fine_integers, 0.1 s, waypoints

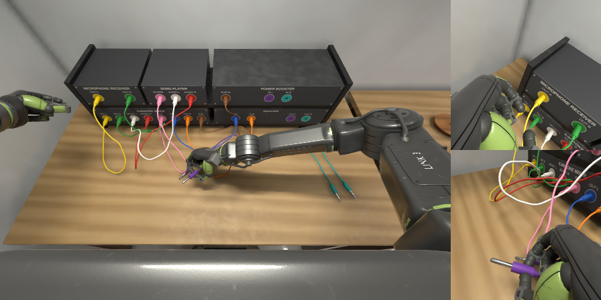R 345 105 63, -40 42 -82, 73 69 0, 0, tips 17 36 106, 18 56 108, 6 45 62, -10 43 56, -22 42 51. L 463 426 267, 55 -52 -65, -57 -81 17, 15, tips 17 -26 107, 17 -68 108, 6 -44 74, -10 -40 66, -21 -39 59. Base. Head 0 58. Camera 91 3 639, 52 0 -85, 0 -100 0
34548,10503,6333,-10113,-23481,-3182,0,1739,3587,10576,1847,5646,10811,644,4499,6211,-1004,4284,5577,-2201,4232,5089,46250,42577,26689,24550,-6720,10215,1486,1726,-2599,10670,1723,-6784,10799,598,-4386,7388,-997,-4013,6578,-2113,-3936,5924,0,0,0,18,10171

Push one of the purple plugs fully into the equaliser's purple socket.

32936,11074,11723,-10083,-23147,-3326,0,1939,5087,9776,2268,3848,9778,643,4502,6165,-1014,4335,5499,-2195,4308,4945,46226,42647,26679,24597,-6671,10258,1571,1680,-2545,10665,1740,-6822,10808,571,-4404,7310,-1008,-3943,6537,-2148,-3932,5899,50,16,-10,87,10069
